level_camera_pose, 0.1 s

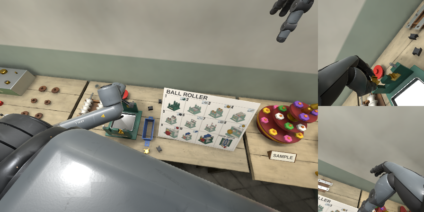R 288 169 326, 0 100 1, 37 -1 93, 96, tips 17 -13 122, 29 106 123, 6 107 125, -18 107 121. L -216 598 394, -31 95 5, -15 1 -99, 11, tips 16 -32 123, 25 -60 125, 6 -59 124, -14 -43 56. Base. Head 22 60. Camera 1548, 0 87 50, 100 0 0
R572542331500600501537499593096t500500500i500500500m500500500r500500500 L446650349469595505485501401011t500500500i500500500m500500500r500500500 B500500500 E500500

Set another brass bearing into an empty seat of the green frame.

L446650349469595505485500401001t504479492i499513495m500507497
